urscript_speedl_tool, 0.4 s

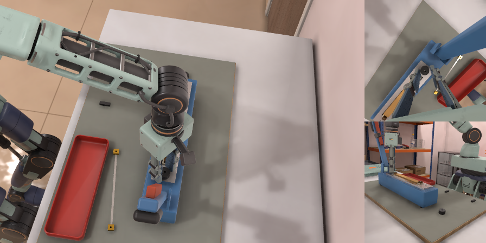R 20 859 468, 0 100 -1, -70 -1 -72, 31. Base. Camera 988, 6 82 57, 100 -7 0

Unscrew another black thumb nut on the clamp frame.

speedl(in_tool([0.000, -0.001, -0.005, -0.01, -0.01, 1.00]), a=5)
rq_move(197)
set_base([0.000, 0.000, 0.000])
